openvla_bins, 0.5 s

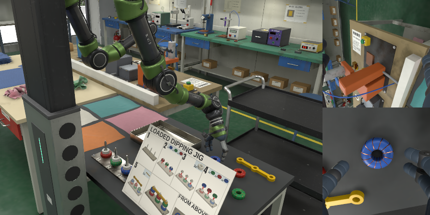R 258 216 1401, -2 91 41, -51 -36 78, 76, tips 0 -47 146, 12 46 147, -12 46 147. L 15 -269 1728, 53 41 74, -50 86 -12, 126, tips 0 75 145, 12 -74 147, -12 -74 147. Base. Camera 814, 2 -91 -41

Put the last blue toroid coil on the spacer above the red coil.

128 135 131 128 128 128 156 128 128 128 128 128 128 128 128 128 128 128 128 128 128 128 255 128 128 128 128 128 128 128 128 128 128 128 128
